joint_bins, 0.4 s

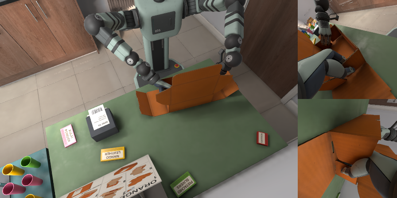R joints 133 34 33 110 3 8 -120, 584 -116 31, 74 -10 -66, 8 100 -5, 0, tips 9 32 104, 18 42 105, 3 42 105, -11 41 102. L joints 125 19 39 73 18 -62 -91, 532 103 37, -16 8 -98, -1 100 8, 0, tips 14 -33 104, 18 -42 105, 3 -42 104, -10 -41 102. Torso joints 516. Base. Camera 1023 -252 821, -51 5 -86, 24 97 -9

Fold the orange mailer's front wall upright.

128 128 128 128 128 128 128 0 129 132 124 128 125 126 128 127 127 128 127 128 128 127 128 127 128 127 128 0 123 157 146 131 111 137 127 121 132 127 124 130 128 128 128 128
